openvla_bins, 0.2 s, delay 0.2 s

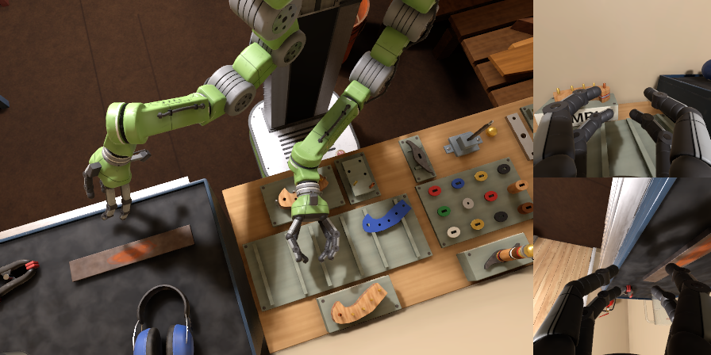R -391 41 945, -48 58 65, 61 76 -23, 65, tips 18 -12 146, 18 69 147, -18 52 147, -18 -9 146. L 114 191 969, 5 95 -30, -100 5 -1, 60, tips 18 38 147, 18 -38 147, -18 -20 146, -18 19 146. Base. Camera 1082, -1 -29 -96

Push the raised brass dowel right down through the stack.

128 128 128 128 128 128 131 128 128 128 128 128 128 128 128 128 128 128 128 128 129 129 128 128 128 120 128 128 128 128 128 128 128 128 128 128 128 128 128 128 128
